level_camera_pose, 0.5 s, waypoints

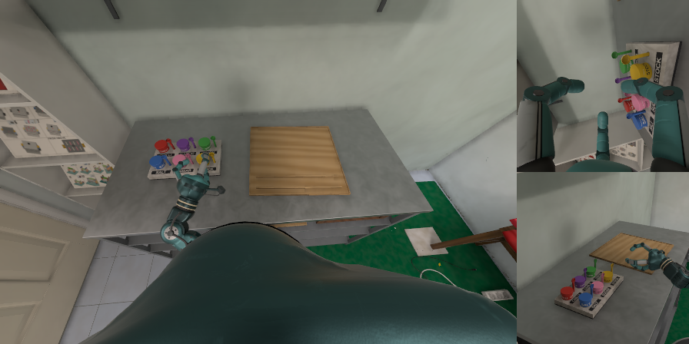R -220 513 371, -8 17 98, -64 74 -18, 62, tips 0 -40 148, 34 20 147, -34 20 147. Base. Camera 689, 0 84 54, 100 0 0
R445628343492517598436574482062t500500500i500500500m500500500 B500500500

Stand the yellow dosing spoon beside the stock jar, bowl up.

R444623337488509599437577485071t500496504i504502505m496502505
